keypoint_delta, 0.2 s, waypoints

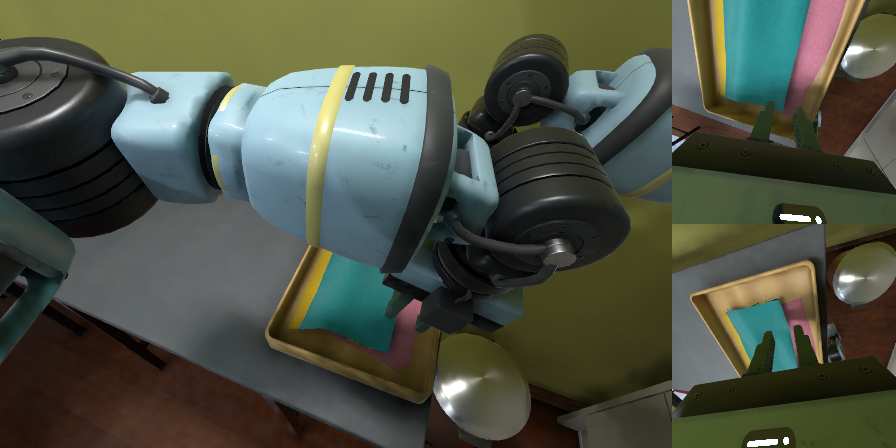R 147 337 325, -21 97 8, 92 23 -33, 28. L 86 339 155, -22 97 8, 91 23 -34, 28. Base. Head -3 49. Camera 413, 0 75 66, 100 0 0

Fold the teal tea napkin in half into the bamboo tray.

R499474500491498503511502496 L500474500510502497490497504 B500500500
